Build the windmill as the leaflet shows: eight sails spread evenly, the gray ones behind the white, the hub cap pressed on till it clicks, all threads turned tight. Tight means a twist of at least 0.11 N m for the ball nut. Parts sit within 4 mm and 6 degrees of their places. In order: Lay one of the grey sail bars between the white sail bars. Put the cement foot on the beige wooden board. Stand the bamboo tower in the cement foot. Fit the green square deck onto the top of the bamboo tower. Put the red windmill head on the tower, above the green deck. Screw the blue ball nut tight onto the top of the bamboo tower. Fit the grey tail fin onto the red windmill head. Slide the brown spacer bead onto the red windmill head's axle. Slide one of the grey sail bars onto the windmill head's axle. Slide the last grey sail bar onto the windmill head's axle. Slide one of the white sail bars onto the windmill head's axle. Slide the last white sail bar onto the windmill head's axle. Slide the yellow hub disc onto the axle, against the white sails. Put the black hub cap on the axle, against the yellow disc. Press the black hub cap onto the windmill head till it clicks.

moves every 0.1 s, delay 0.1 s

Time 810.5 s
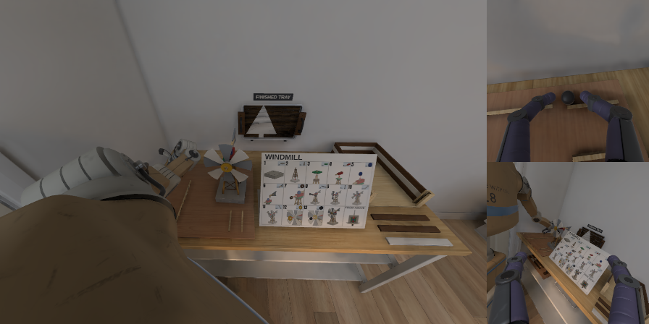C541 R612564242437507577573470562127t500426646i500574647e613565155 L401647400434575507510500599039t500528646i500473646e440588333 E548541

hold
hold
Lt500495500i500504500
hold
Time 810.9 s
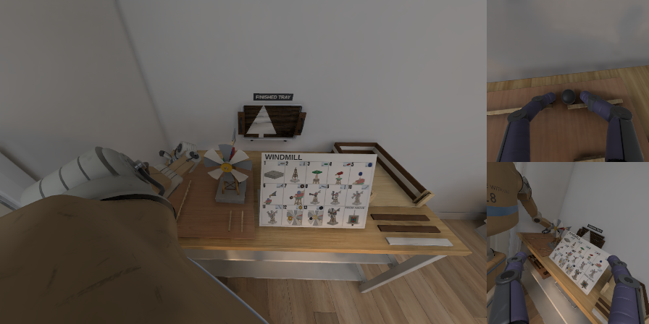C541 R612564242437507577573470562127t500426646i500574647e613565155 L400649399434575507511500599037t500527646i500473646e440589333 E548541

Lt500495500i500504500
Lt500495500i500504500
Lt500495500i500504500
Lt500495500i500504500
